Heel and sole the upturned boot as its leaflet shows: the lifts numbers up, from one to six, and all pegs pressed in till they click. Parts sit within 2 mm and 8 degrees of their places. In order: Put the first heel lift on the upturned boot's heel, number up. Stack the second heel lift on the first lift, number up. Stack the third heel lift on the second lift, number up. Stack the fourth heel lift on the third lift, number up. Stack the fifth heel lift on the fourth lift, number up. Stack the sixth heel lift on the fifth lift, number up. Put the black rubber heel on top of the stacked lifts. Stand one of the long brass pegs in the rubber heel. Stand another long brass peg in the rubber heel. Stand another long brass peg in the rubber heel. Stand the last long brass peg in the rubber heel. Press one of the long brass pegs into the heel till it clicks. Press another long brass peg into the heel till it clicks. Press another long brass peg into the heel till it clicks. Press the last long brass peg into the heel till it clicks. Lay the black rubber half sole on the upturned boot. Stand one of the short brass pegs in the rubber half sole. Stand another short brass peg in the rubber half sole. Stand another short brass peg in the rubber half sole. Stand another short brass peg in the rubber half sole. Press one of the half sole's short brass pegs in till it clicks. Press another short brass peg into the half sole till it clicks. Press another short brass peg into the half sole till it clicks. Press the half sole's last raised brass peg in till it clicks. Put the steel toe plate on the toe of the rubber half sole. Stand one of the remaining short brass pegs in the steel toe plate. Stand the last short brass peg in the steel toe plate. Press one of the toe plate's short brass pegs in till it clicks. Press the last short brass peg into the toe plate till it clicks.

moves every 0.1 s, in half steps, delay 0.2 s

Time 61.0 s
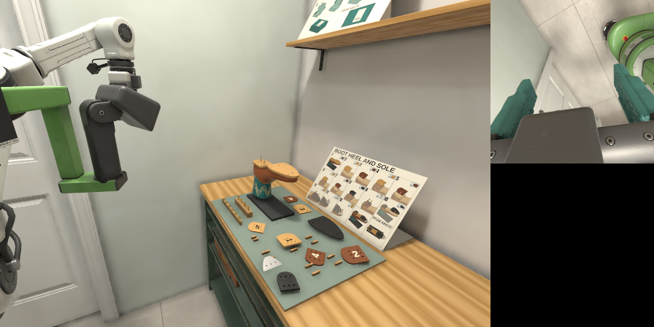C520 R406530425500600500515500401094e373509360

hold
R500496500
R500488500e500488500
R500474500e500474500
R500462500e497462500
R500454500e500456500
R500446500e504452499
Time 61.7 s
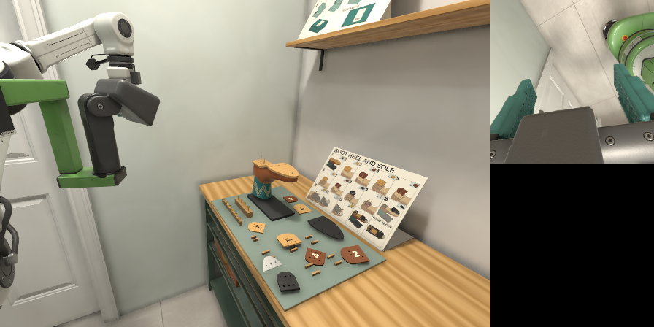C520 R406526425500600500515500401094e373506360

R499448498e506452501
R499454498e503456500
R500458500e500460500
R500456500e501458502
R500460500e498458501
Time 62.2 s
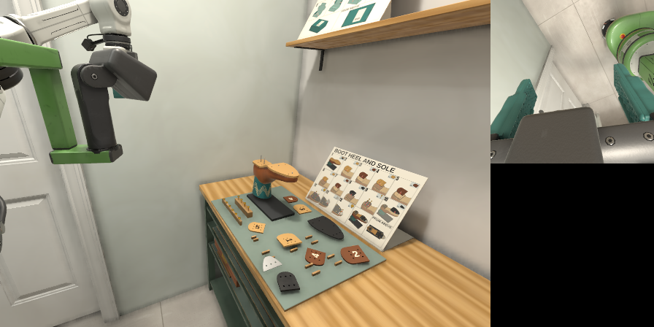C520 R406513425500600500515500401094e374494360

R500456500e500456500
R500456500e500456500
R502456499e500456500
R499456498e500458500
R499458498e500460500
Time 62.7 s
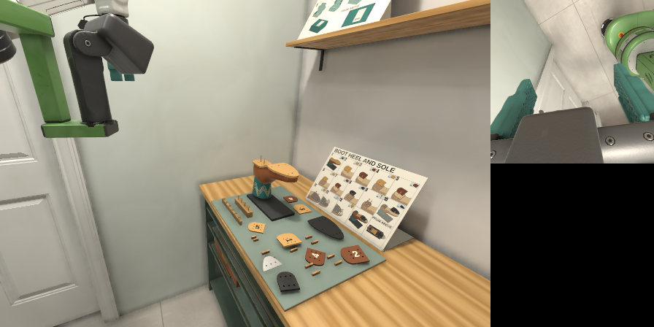C520 R406501425500600500515500401094e374482360

R500462500e497462500
R500458500e500458500
R500458500e499458498
R500464500e494460499
R500476500e492468499
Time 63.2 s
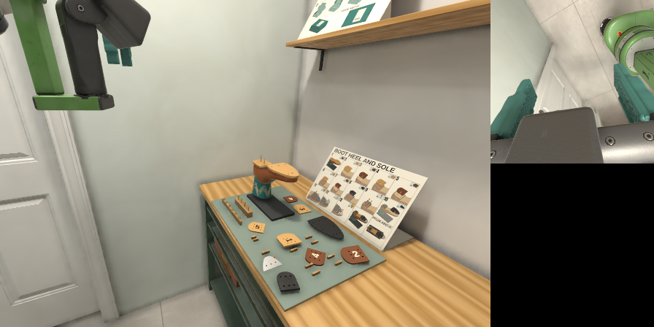C520 R406490425500600500515500401094e374472360

R500488500
hold
hold
hold
hold
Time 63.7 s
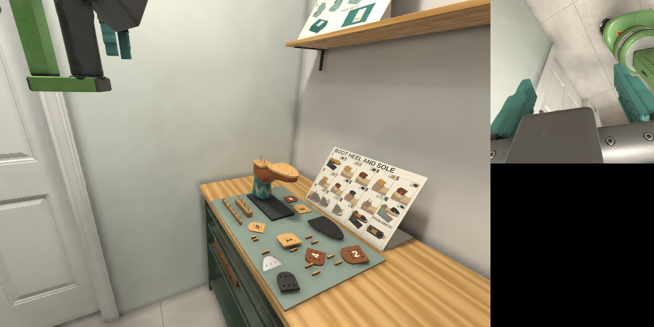C520 R406486426500600500515500401094e373465360

hold
E490503
E468509
E437519
E405528
E378536
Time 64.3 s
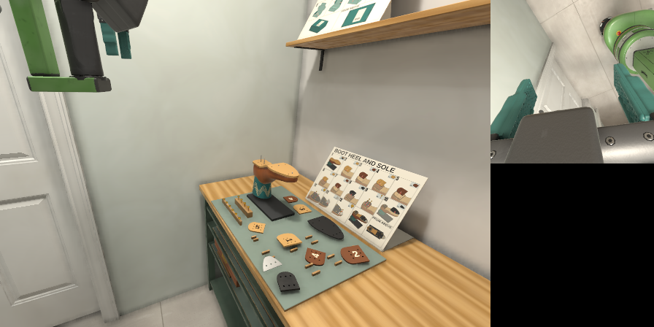C520 R406486425500600500515500401094e373465360

E360541
E352544
E354543
E368539
E391532
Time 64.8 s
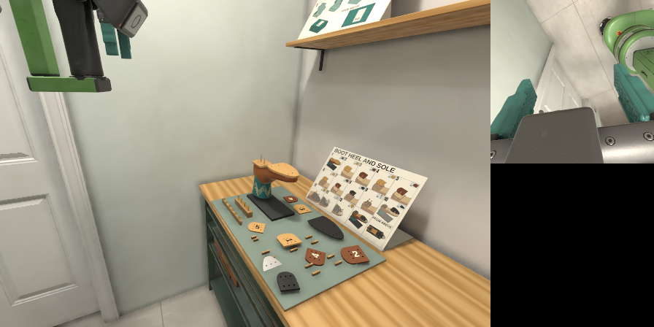C520 R406486425500600500515500401094e373465360

E422523
hold
hold
hold
hold
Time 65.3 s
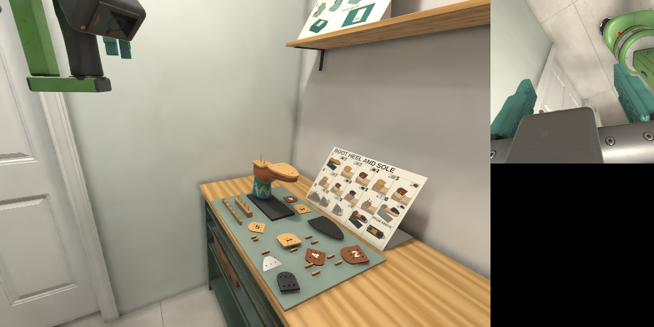C520 R406486425500600500515500401094e373465360

hold
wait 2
R520512496506494493500
R545526495511488485500
R572540493516484474500
R593550489519480467500e450544494
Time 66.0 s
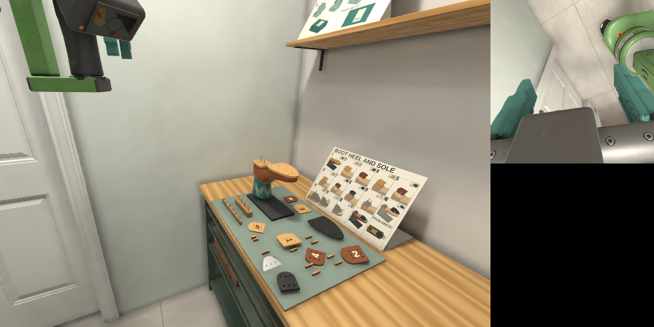C520 R408487425502600502516501401094e372466360

R603554488520476462500e450550494
R604554487517476461500e459554499
R604554487516476459500e465560503
R603552488516478459500e472560505
R603550488515478457500e480562508
